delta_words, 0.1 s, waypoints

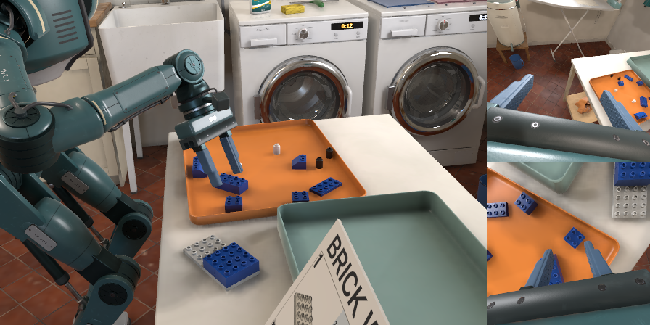R -54 441 817, 33 90 -27, -63 0 -78, 50. L -98 132 1437, 83 50 -26, -32 4 -95, 110. Base. Camera 510, -2 46 89, 100 5 0

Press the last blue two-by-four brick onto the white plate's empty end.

R right 1 down 13 away 57 ccw 4 L right 0 B500500500
